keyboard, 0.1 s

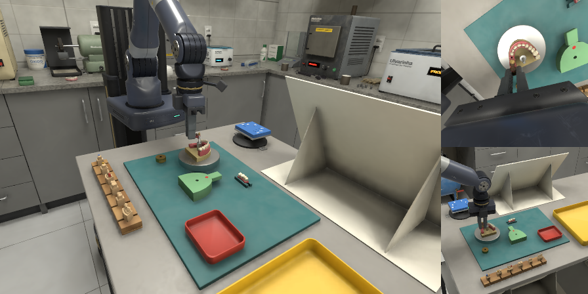R -72 285 650, 0 100 -1, 39 -1 -92, 11. Camera 375, 2 45 89, 100 -5 0

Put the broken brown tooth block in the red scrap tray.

> d1 r13 s10 e6 x11
